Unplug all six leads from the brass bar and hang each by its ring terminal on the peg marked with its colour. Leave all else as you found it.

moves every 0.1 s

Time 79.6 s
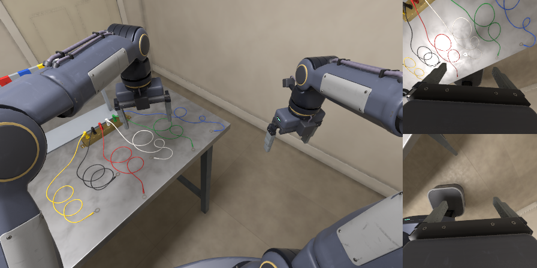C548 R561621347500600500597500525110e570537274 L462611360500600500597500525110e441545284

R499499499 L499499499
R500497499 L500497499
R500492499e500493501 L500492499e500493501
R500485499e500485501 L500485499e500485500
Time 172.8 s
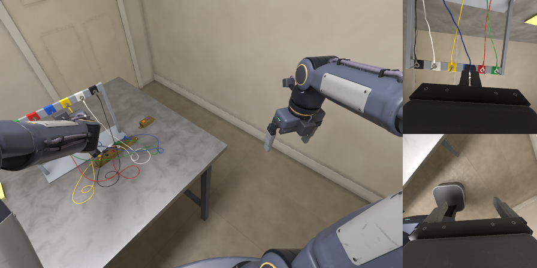C548 R561621347500600500597500525110e570537274 L388620371430539560435501424004e433543279

L497500502
L494501506
L492502508
L491503508
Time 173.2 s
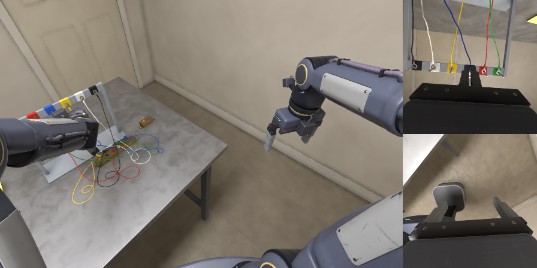C548 R561621347500600500597500525110e570537274 L386620374430539560435501424004e432544281

L490503508
L489503509
L489503510
L489503509
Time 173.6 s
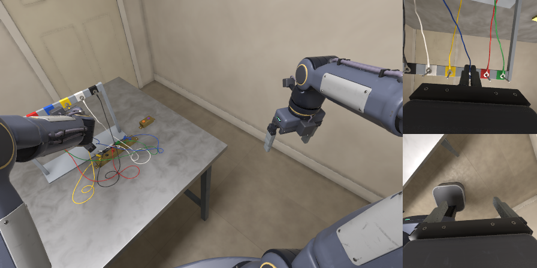C548 R561621347500600500597500525110e570537274 L381622378430539560435501424004e431547284

L493502505
hold
L500499499
hold
L500499499500500499510
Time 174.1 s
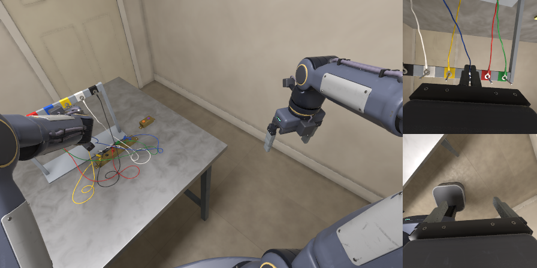C548 R561621347500600500597500525110e570537274 L380623379430539560435501424004e431548286

hold
L499499499500500500500
hold
hold
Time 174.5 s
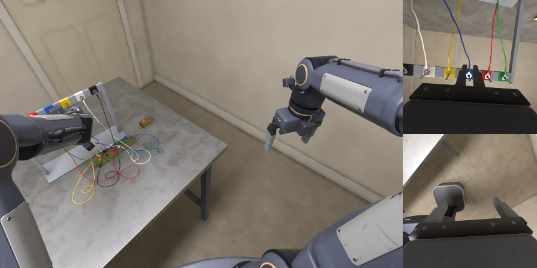C548 R561621347500600500597500525110e570537274 L380623379430540560435501424014e431548286

hold
hold
hold
hold
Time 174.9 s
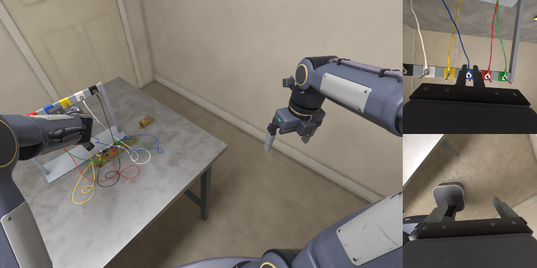C548 R561621347500600500597500525110e570537274 L380623379430539560435501424014e431548286

hold
L509496490
L517493481500500500540
L525490474500500500540
